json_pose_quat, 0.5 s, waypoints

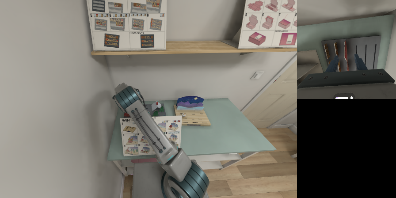R 616 312 117, -1 0 -100, 100 -1 -1, 50. Base. Head -3 43. Camera 7 146 810, 73 -4 -68, -5 -100 0
{"arm": {"position": [0.616, 0.312, 0.117], "rotation": [0.000, -0.712, -0.702, 0.003], "gripper": 0.050}, "base": [0.000, 0.000, 0.000], "head": [-0.049, 0.751]}

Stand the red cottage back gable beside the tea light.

{"arm": {"position": [0.616, 0.310, 0.086], "rotation": [0.000, -0.714, -0.700, -0.002], "gripper": 0.022}}
